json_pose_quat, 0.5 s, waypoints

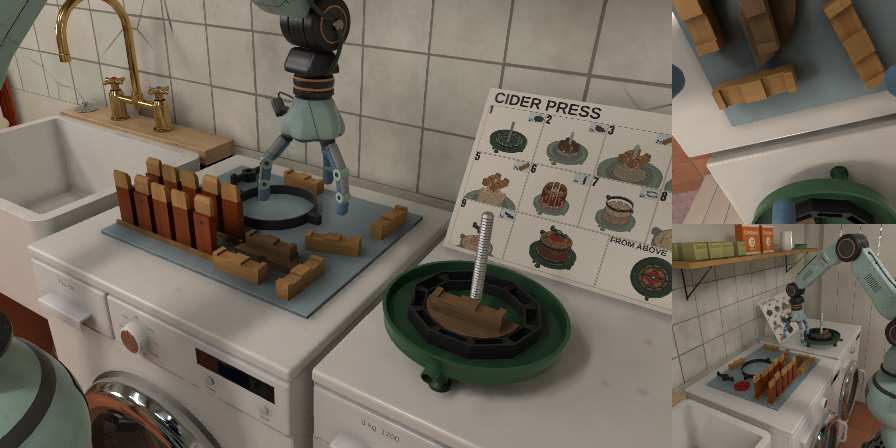R 492 -113 154, -5 0 -100, 68 -74 -3, 129, tips 0 -72 147, 63 36 147, -63 36 146. Base. Camera -176 -583 523, 75 48 -46, 54 -84 1
{"arm": {"position": [0.492, -0.113, 0.154], "rotation": [0.008, -0.931, -0.364, 0.026], "gripper": 0.129, "thumb": [0.000, -0.072, 0.147], "index": [0.063, 0.036, 0.147], "middle": [-0.063, 0.036, 0.146]}, "base": [0.000, 0.000, 0.000]}

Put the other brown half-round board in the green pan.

{"arm": {"position": [0.513, -0.038, 0.102], "rotation": [0.010, -0.965, -0.261, 0.034], "thumb": [0.000, -0.073, 0.147]}}
